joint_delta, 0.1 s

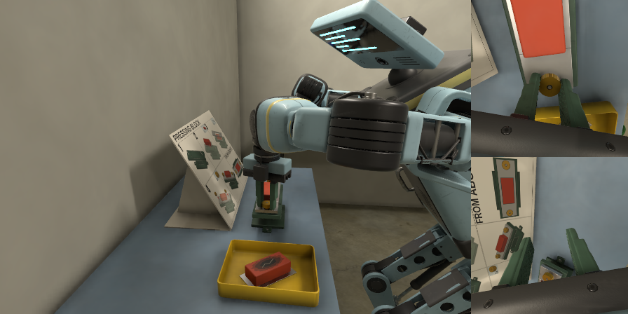R joints 123 39 -75 128 -107 91 151, 476 -106 960, 45 16 -88, -79 -39 -48, 42. L joints -40 131 73 113 -81 82 -46, 479 229 887, 1 0 -100, -95 30 -1, 24. Torso joints 334. Base. Camera 387 916 1229, 23 -93 -30, -97 -23 -3

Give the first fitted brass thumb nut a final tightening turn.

L500500500500500500496517
